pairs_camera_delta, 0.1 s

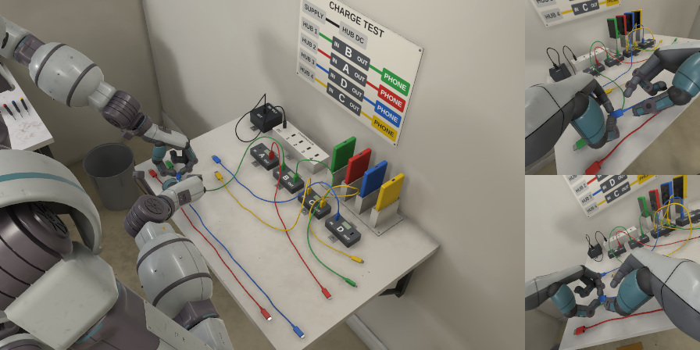R -229 16 1367, -28 -20 94, 95 -18 24, 14, tips 21 34 153, 23 82 154, 9 54 93. L -249 -1 1433, 11 88 46, -95 23 -21, 1, tips 24 -42 134, 27 -70 135, 9 -56 79. Base. Camera 1882, 0 -69 -73

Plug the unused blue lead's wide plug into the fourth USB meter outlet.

R: position x=-9 y=-2 z=+19 rotation rx=-2.9 ry=+2.2 rz=+2.4 grip=-1 thumb thumb_x=+0 thumb_y=+0 thumb_z=+0 index index_x=+0 index_y=+0 index_z=+0 middle middle_x=+0 middle_y=+1 middle_z=-1 | L: position x=+0 y=+0 z=+0 grip=-1 thumb thumb_x=+1 thumb_y=-10 thumb_z=-5 index index_x=+1 index_y=+7 index_z=-3 middle middle_x=+0 middle_y=+0 middle_z=+0 | base forward=+0 left=+0 turn_left=+0.0
